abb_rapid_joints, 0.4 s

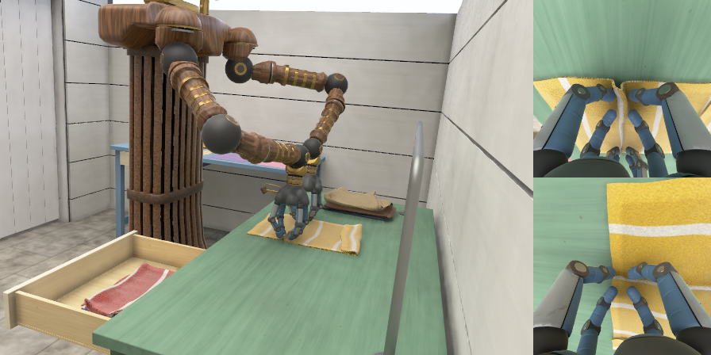R joints 45 66 -116 116 55 -89 33, 502 -156 822, 1 -17 -99, 68 73 -12, 36, tips 0 -30 177, 28 -1 177, 0 26 176, -26 0 176. L joints 31 89 -132 118 63 -44 -36, 491 67 822, 1 -17 -98, 68 72 -12, 39, tips 0 31 177, 29 0 176, 0 -28 177, -30 0 176. Torso joints 417. Base. Camera 928 -1515 1343, -35 91 -22, 93 37 7
T_ROB_R: MoveAbsJ [44.7,66.5,-115.9,116.2,54.8,-89.1,32.9], vmax, fine, tool0;
T_ROB_R: g_MoveTo 36.2;
T_ROB_R: Set_thumb [0.0,-29.9,177.3];
T_ROB_R: Set_index [27.7,-0.5,176.6];
T_ROB_R: Set_middle [-0.1,26.0,176.4];
T_ROB_R: Set_ring [-26.0,0.2,176.3];
T_ROB_L: MoveAbsJ [30.8,88.7,-132.2,118.0,63.4,-44.5,-36.0], vmax, fine, tool0;
T_ROB_L: g_MoveTo 39.4;
T_ROB_L: Set_thumb [0.0,30.5,176.6];
T_ROB_L: Set_index [29.2,-0.1,176.1];
T_ROB_L: Set_middle [-0.1,-28.5,176.6];
T_ROB_L: Set_ring [-29.6,-0.1,176.4];
Set_torso [417.4];
Set_base [0.0,0.0,0.0];

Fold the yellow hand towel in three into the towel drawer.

T_ROB_R: MoveAbsJ [44.4,66.3,-115.9,116.1,54.7,-89.2,33.0], vmax, fine, tool0;
T_ROB_R: g_MoveTo 34.3;
T_ROB_R: Set_thumb [0.0,-29.3,177.3];
T_ROB_R: Set_index [26.8,-0.4,176.6];
T_ROB_R: Set_middle [-0.1,25.4,176.5];
T_ROB_R: Set_ring [-24.8,0.2,176.2];
T_ROB_L: MoveAbsJ [31.0,88.6,-132.4,117.9,63.3,-44.3,-36.1], vmax, fine, tool0;
T_ROB_L: g_MoveTo 39.7;
T_ROB_L: Set_thumb [0.0,30.9,176.9];
T_ROB_L: Set_index [29.8,0.1,176.3];
T_ROB_L: Set_middle [-0.1,-27.9,176.6];
T_ROB_L: Set_ring [-29.0,-0.1,176.4];
Set_base [-0.1,0.0,0.0];
